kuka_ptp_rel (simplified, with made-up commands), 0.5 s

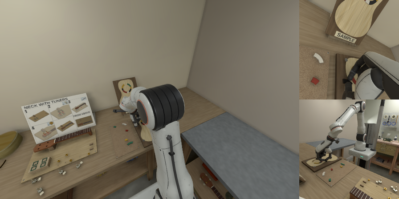R joints -3 17 113 -49 47 47, 596 -46 50, -25 -4 -97, 81 -56 -19, 0, tips 24 51 155, 26 79 157, 9 64 89, -14 60 80, -31 60 72. Torso joints 522. Base. Camera 21 119 726, 74 -35 -58, -43 -90 0

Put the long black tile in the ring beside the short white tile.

PTP_REL {A1 -1.92, A2 11.53, A3 -12.65, A4 -16.01, A5 32.93, A6 28.05}
